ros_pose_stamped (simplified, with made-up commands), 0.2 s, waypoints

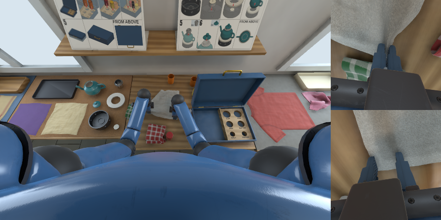R 469 -74 18, 0 -1 -100, 99 -12 0, 36. L 495 126 38, 0 0 -100, -100 0 0, 6. Base. Head 0 63. Camera 93 0 851, 45 0 -89, 0 -100 0
right_pose: {position: {x: 0.4695, y: -0.0741, z: 0.0179}, orientation: {x: 0.748, y: 0.664, z: -0.001, w: 0.003}}
right_gripper: {position: 0.0355}
left_pose: {position: {x: 0.4951, y: 0.1261, z: 0.0383}, orientation: {x: 0.708, y: -0.706, z: 0.000, w: 0.002}}
left_gripper: {position: 0.0063}
base: {forward: 0.0000, left: 0.0000, turn_left: 0.000}
head: {pan: 0.002, tilt: 1.099}

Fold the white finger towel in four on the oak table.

right_pose: {position: {x: 0.4696, y: -0.0741, z: 0.0146}, orientation: {x: 0.748, y: 0.664, z: -0.001, w: 0.003}}
left_gripper: {position: 0.0073}
base: {forward: 0.0000, left: 0.0001, turn_left: 0.000}
